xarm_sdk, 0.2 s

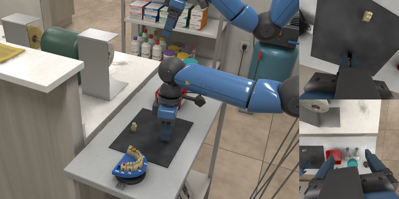R 558 -222 233, 25 0 -97, 0 -100 0, 94. L 483 119 19, 0 0 -100, 4 -100 0, 10. Base. Camera 364 870 632, 19 -82 -54, -97 -25 4
right.set_servo_cartesian([557.9, -222.3, 232.8, 179.8, -14.4, 0.1])
right.set_gripper_position(850)
left.set_servo_cartesian([483.0, 118.8, 19.1, -179.9, -0.2, 2.5])
left.set_gripper_position(95)
base.move(0.0, 0.0, 0.0)

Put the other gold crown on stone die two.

right.set_servo_cartesian([558.0, -222.3, 232.8, 179.8, -14.4, 0.1])
left.set_servo_cartesian([485.2, 124.2, 36.8, -179.9, -0.2, 2.5])
left.set_gripper_position(69)
base.move(0.1, -0.1, 0.0)
